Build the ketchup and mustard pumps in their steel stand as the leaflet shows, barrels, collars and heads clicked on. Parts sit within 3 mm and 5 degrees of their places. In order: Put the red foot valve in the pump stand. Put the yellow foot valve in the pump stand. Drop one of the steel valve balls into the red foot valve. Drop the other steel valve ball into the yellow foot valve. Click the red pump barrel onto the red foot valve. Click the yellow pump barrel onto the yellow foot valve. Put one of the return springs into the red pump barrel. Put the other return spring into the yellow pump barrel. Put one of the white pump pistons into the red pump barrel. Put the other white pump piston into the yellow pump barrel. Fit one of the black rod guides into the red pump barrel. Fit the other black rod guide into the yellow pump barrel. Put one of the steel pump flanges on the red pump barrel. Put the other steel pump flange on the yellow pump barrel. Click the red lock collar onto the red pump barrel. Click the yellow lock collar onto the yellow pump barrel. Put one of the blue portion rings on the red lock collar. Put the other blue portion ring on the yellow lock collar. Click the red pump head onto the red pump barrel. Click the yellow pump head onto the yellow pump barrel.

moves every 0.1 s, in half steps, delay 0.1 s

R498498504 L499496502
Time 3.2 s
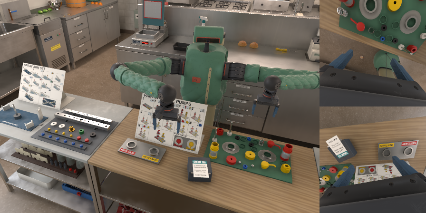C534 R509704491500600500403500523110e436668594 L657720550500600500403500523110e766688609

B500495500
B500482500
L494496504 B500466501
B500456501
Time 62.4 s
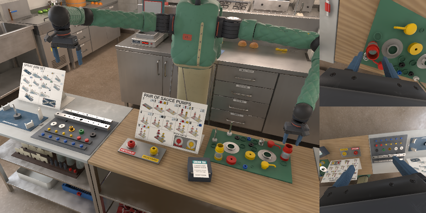C534 R391624520500600500403500523110e381596644 L683737503500600500403500523056e739624602

L498522504
L499536502
L499542502
L498536504
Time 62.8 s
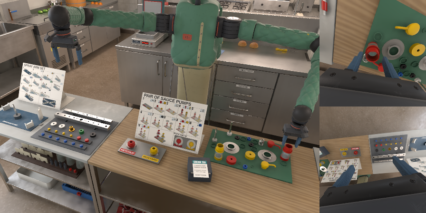C534 R391623520500600500403500523110e381596644 L683741503500600500403500523056e738625601

L498522504
hold
L499498502
hold
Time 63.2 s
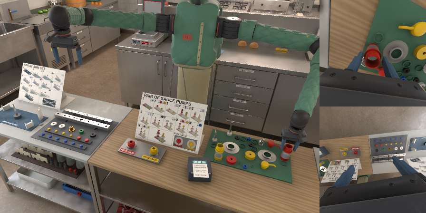C534 R391624520500600500403500523110e381596644 L683747503500600500403500523056e737627599

L499496502500502500473
hold
L499496502500500500500
hold
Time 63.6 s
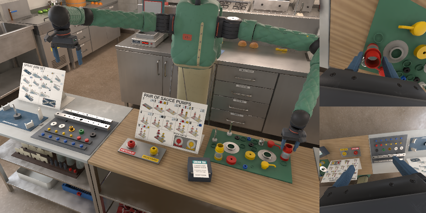C534 R391624520500600500403500523110e381596644 L683747503500600500403500524046e737627599

hold
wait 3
L497478503
L495456502
L482430501
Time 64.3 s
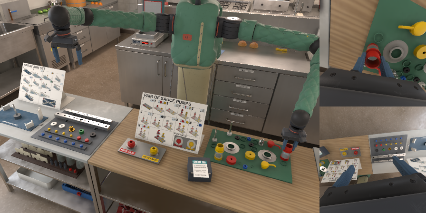C534 R391624520500600500403500523110e381596644 L683746503500600500403500524039e737627599

L467416502e497480492
L438420499
L413432497
L396454497
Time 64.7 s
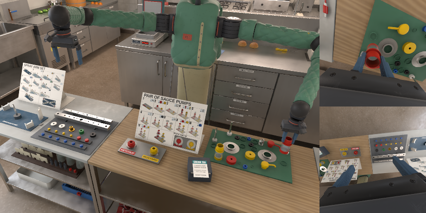C534 R391623520500600500403500523110e380596644 L676731503500600499403500524039e738623601

L387466495
L387476495e450490426
L387478495e446490426
L385476496e439492421
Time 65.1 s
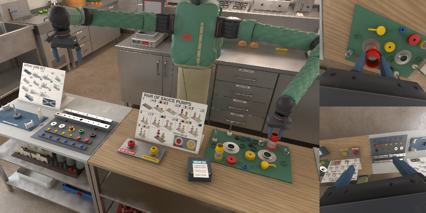C534 R390624519500600500403500523110e381596644 L654724502501600500403501524039e732622590

L384480498e436496422
L387478497e430496422
L387480497e426498422
L384482498e421500423
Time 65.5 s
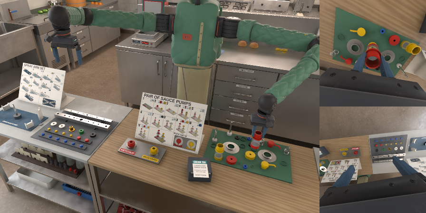C534 R391624520500600500403500523110e380596644 L630720500500600500403500524039e721620577

L384484498499500502500e418498426
L385486501e418502430
L386486504e415504433
L385490507e407506432
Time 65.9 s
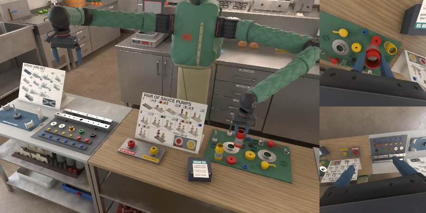C534 R390624520500600500403500523110e380596644 L606718499500600500403500524039e707619564

L387492508e403506435
L388494511e406508440
L387496512e401508445
L386498514e397514445
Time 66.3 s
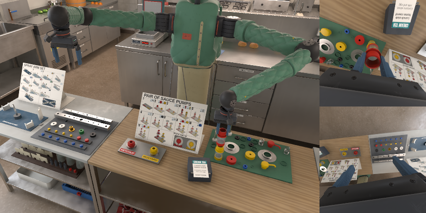C534 R390624520500600500403500523110e380595645 L581716500500600500403500524039e690618552

L386500514e396516449
L389502518e395514455
L390506522e389516459
L391506523e389520464
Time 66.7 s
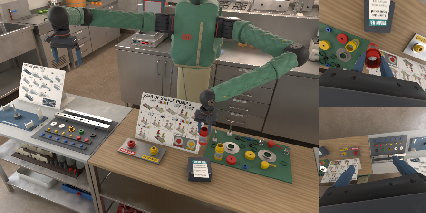C534 R390624520500600500403500523110e380596644 L557717503500600500403500524039e671619542

L391508525e392526469
L393514525e388526474
Re509502478 L392512527e386524478
L392512527e386526482
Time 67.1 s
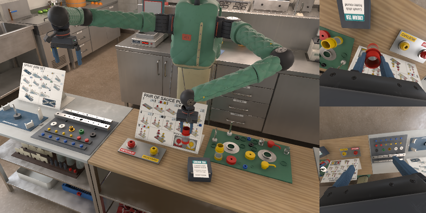C534 R390624520500600500403500523110e380596645 L534720508500600500403500524039e650622536

L390518531e382536487
L392510527e383526491
L391514529e379528496
L395516531e381534501
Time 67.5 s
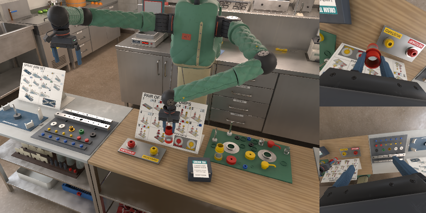C534 R390623520500600500403500523110e380596645 L510723513500600500403500524039e629625533

L392510527
L394514528
L393514530e378538518
L390514531e378534524
